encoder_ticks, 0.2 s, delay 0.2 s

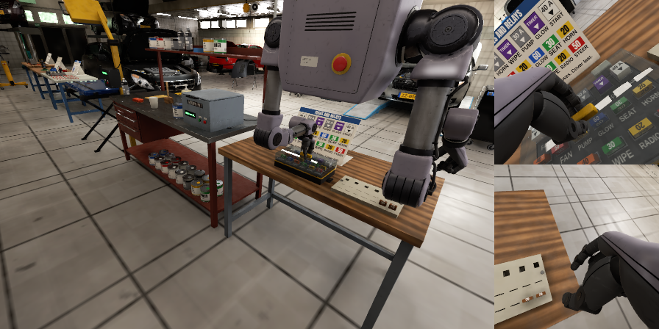R joints -14 6 134 0 -94 52, 355 -282 249, -1 39 -92, 72 -64 -27, 23, tips 15 20 124, 23 73 125, 5 43 74, -11 40 66, -27 38 59. L joints -11 0 102 3 -52 -3, 423 264 101, 3 -1 -100, -100 5 -3, 12, tips 15 -32 124, 22 -59 126, 5 -59 125, -12 -58 122, -30 -54 109. Torso joints 664. Base. Camera -675 -312 631, 65 61 -46, 70 -71 4
1887,2113,3568,2050,977,2639,23,15,20,124,23,73,125,5,43,74,-11,40,66,-27,38,59,1922,2048,3212,2078,1452,2009,12,15,-32,124,22,-59,126,5,-59,125,-12,-58,122,-30,-54,109,664,0,0,2048

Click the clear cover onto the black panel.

1886,2113,3568,2050,977,2640,24,15,19,124,23,73,125,5,44,75,-11,40,67,-27,38,60,1916,2047,3294,2075,1376,2012,26,15,-24,124,23,-68,125,5,-68,125,-13,-68,122,-32,-67,109,664,0,0,2048
